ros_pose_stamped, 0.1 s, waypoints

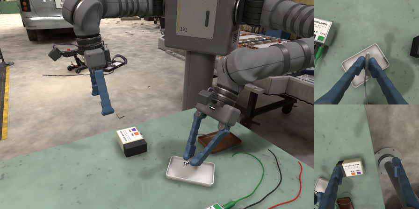R 632 -45 136, -7 4 -100, -52 -85 0, 124. L 622 258 51, 47 -18 -86, -36 -93 -1, 9. Camera 1050 423 438, -75 -48 -46, -55 84 1
right_pose: {position: {x: 0.6321, y: -0.0451, z: 0.1365}, orientation: {x: -0.962, y: 0.270, z: 0.039, w: 0.009}}
right_gripper: {position: 0.1236}
left_pose: {position: {x: 0.6224, y: 0.2581, z: 0.0507}, orientation: {x: 0.949, y: -0.178, z: 0.257, w: 0.045}}
left_gripper: {position: 0.0091}

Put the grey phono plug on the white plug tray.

right_pose: {position: {x: 0.6321, y: -0.0450, z: 0.1365}, orientation: {x: -0.963, y: 0.264, z: 0.045, w: 0.011}}
right_gripper: {position: 0.1240}
left_pose: {position: {x: 0.6223, y: 0.2589, z: 0.0269}, orientation: {x: 0.949, y: -0.178, z: 0.257, w: 0.045}}
left_gripper: {position: 0.0000}
